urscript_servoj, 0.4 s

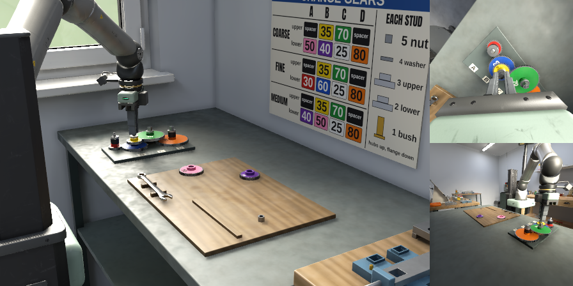R joints 33 49 -16 77 14 57 75, 504 -419 71, 0 1 -100, 81 -59 0, 12. Torso joints 511. Base. Camera -875 54 506, 84 -45 -32, -48 -88 -1
servoj([0.5727, 0.8535, -0.2717, 1.3374, 0.2499, 0.9869, 1.3110])
rq_move(227)
set_torso([0.511])
set_base([0.000, 0.000, 0.0000])

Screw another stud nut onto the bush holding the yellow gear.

servoj([0.4761, 0.8805, -0.4363, 1.3386, 0.3976, 1.0110, 2.0434])
rq_move(254)
set_base([0.000, 0.000, 0.0001])
